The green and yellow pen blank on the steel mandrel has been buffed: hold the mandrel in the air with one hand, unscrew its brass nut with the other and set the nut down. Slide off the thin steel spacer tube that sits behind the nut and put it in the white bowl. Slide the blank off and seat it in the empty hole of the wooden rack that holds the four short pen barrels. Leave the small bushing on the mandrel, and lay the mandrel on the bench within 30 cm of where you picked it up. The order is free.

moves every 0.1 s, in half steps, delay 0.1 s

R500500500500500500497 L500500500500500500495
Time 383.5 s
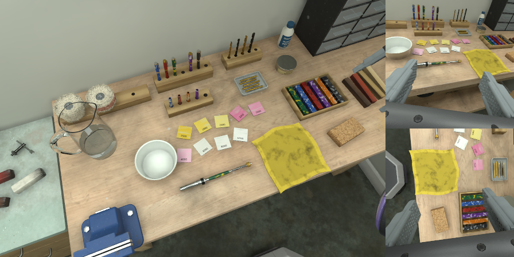C564 R599618335463593505456477587094e580593262 L525644243501531595600501498094e519616107

R493504504499500501500 L494504505500502500500
R481512509497498506496 L481508512500506503491
R465524515495498510500 L464512525500510506500
R452534522494498514500 L448516535500514508500e450560532
R442540526494498517495 L440522541500518508492e436594534
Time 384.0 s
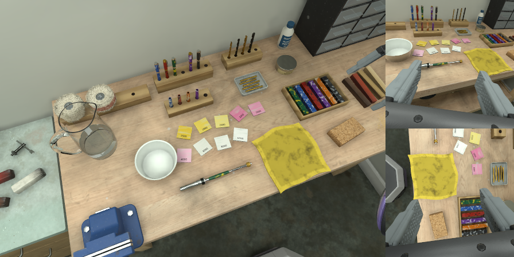C564 R595621336459591503456477587087e580593263 L521646246505531595600504494081e518616110

R427548529492496521500 L424526548500524511500e436608548
R415556532489496524495e490514528 L413528556499528514492
R405564530486496526500e485518528 L405532562499530514500
R401568525485498525496e481522523 L404536567499530514492
R399568511486500523500e475526512 L401536566498530515500
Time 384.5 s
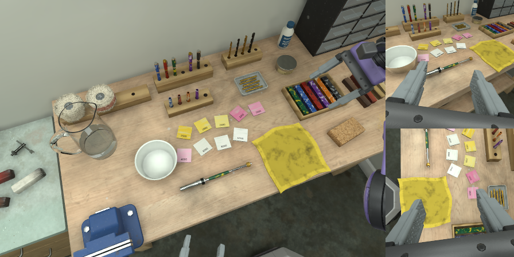C564 R577633343444583494457477587073e578596268 L502652258520534592596512474057e504638123

R400568500486504521495 L398536563499530517493
R400568489485504516500 L403534559499530517500
R405570479485504514495 L408534557501528516500
R408572468485504511500e478520476 L426526549501522513500
R415570458487504507500e486510470 L446520536498514510500
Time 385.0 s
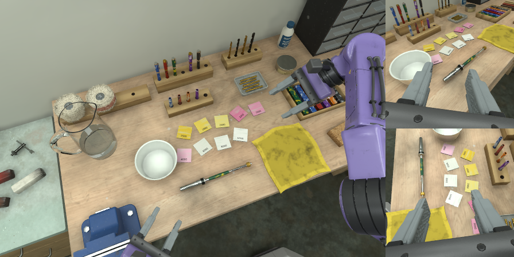C564 R554649342433573487462482591063e572602269 L481660272538537585585522452050e501648150

R441550465490502504500e509484478 L468510518498506507500
R471522478e536460492
Re556444505
Re569440510
Re576442517
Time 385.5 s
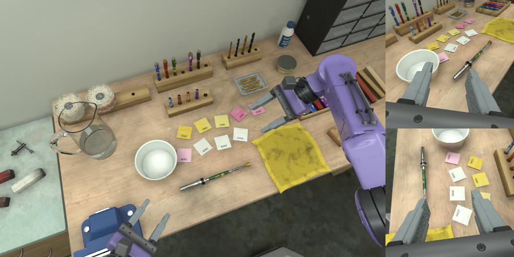C564 R544657337431571483464486592063e575597265 L475662276541539583582524448050e504648164

R500500500500500500495e581446521
R482518484496502498500e553466511 L500500500
R458540460493502498496e512492495
R441562435489502497500e477510478
R436568421487502495496e466516469
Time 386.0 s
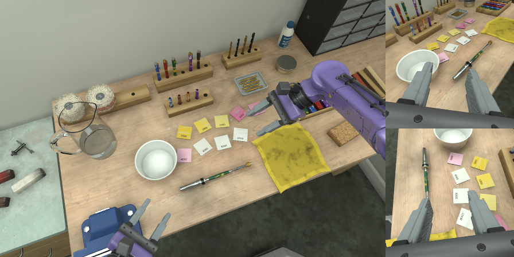C564 R540662333431570482464489593054e588588268 L476662276541539583582524448050e503648164

R444566415486502494500e468516465
R453560419486502494500e476514468
R465550432489500494500e492504483
R474536451493500495500e500500492
R486520472496500498500
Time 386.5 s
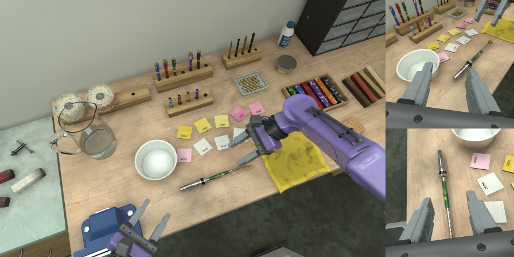C564 R528676315435572475465500594050e582591261 L475662276541539583582524448050e503648164

R493508487
L500500500
hold
hold
R493512495500500500494e501500510
R482528489500500500484e501502518
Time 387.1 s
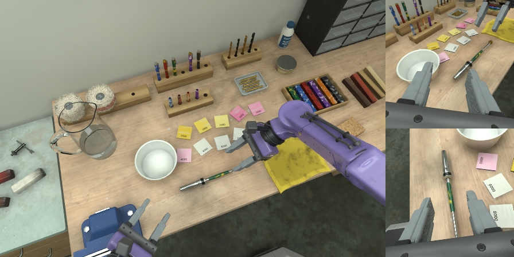C564 R526677313435571475465501594050e583591260 L475662276541539583582524448050e503648164

R465556480
R453574475500500500496
R447584472
R449580474
R460564480
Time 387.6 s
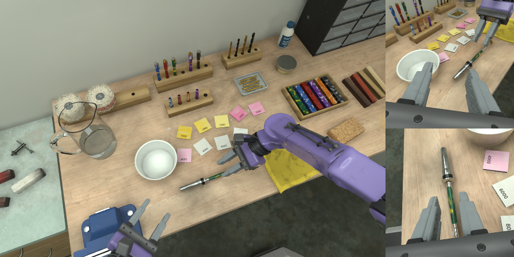C564 R518690309435571474465502594030e578595265 L475662276540539583582524448050e503648164

R474548486
R485528492
R493518495
R496508498
hold
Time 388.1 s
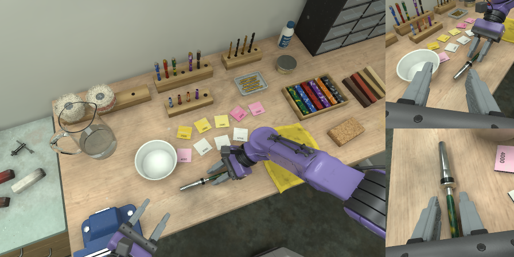C564 R512700305435571474465502594030e573600268 L475662276541539583582524448050e503648164

hold
R500498500500498500470
hold
hold
hold
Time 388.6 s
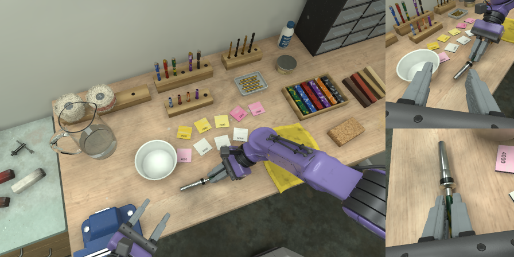C564 R512701305435571474464502593011e573600268 L475662276541539583582524448050e503648164

hold
hold
R500490500 L501494499
R500478500501500499500 L503486497
R500452500502498496500e526472490 L506482497
R500428497502494493500e535462485 L507480496
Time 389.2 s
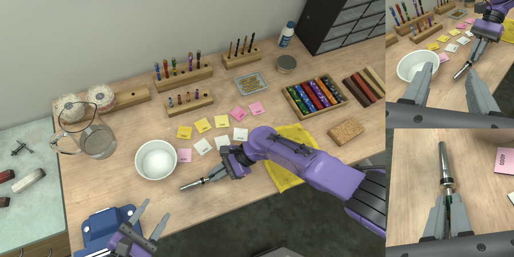C564 R512699305436572474464502593010e573600267 L475661276541539583582524448050e503647163

R492410494503490486500e536462478
R482408489504484478500e528472477
R467414482504480472500e515486484
R456424478506478468500e501498499
R449430477504476466500
